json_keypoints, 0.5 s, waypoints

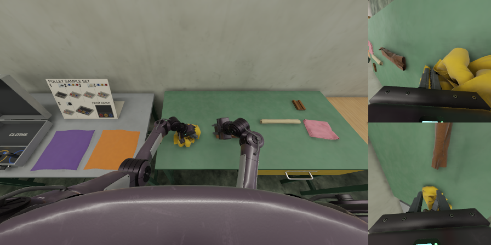R 500 -184 1010, 46 26 -85, -86 -10 -50, 35. L 507 -78 899, 0 -64 -77, 0 77 -64, 4. Base. Head 0 56. Camera 127 -1 1642, 56 0 -83, 0 -100 0
{"right": {"points": [445.1, -215.3, 1111.5, 523.8, -181.0, 1023.3, 476.6, -186.5, 996.1]}, "left": {"points": [507.2, -0.4, 990.7, 507.1, -68.3, 891.1, 507.1, -86.8, 906.5]}, "base": [0.0, 0.0, 0.000], "head": [-0.002, 0.978]}

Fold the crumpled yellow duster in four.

{"right": {"points": [444.5, -215.1, 1112.2, 523.1, -180.8, 1024.0, 476.0, -186.3, 996.8]}, "left": {"points": [508.0, -2.1, 998.1, 507.1, -69.4, 898.2, 507.0, -85.7, 911.4]}, "base": [0.0, 0.1, 0.000], "head": [-0.002, 0.973]}
